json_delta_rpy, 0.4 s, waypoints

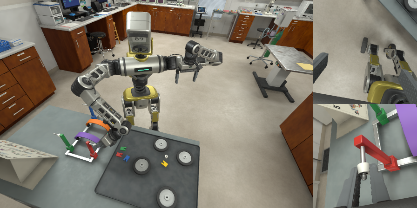R 466 -334 157, -5 -80 -60, -83 37 -42, 16. L 267 241 388, 0 0 -100, 0 -100 0, 110. Base. Camera 963 -157 883, -71 22 -67, 25 97 5

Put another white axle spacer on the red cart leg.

{"right": {"position": {"x": -0.1, "y": -0.3, "z": -1.0}, "rotation": {"roll": -0.1, "pitch": -0.1, "yaw": 0.6}, "grip": 0.25}, "left": {"position": {"x": 0.6, "y": -0.4, "z": -0.1}}, "base": {"forward": 0.0, "left": 0.1, "turn_left": 0.0}}
